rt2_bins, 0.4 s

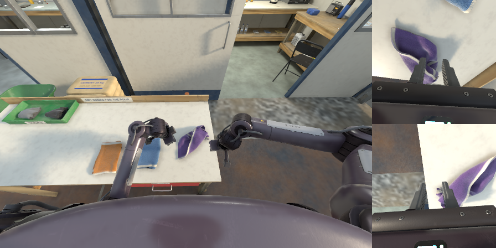R 411 -169 966, 25 2 -97, -6 100 0, 30. L 484 78 969, 32 -19 -93, 87 44 22, 31. Base. Head 0 54. Camera 128 -1 1595, 58 0 -81, 0 -100 0

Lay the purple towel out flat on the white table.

0 117 135 119 128 122 134 186 148 131 129 137 117 78 184 128 128 128 128 128
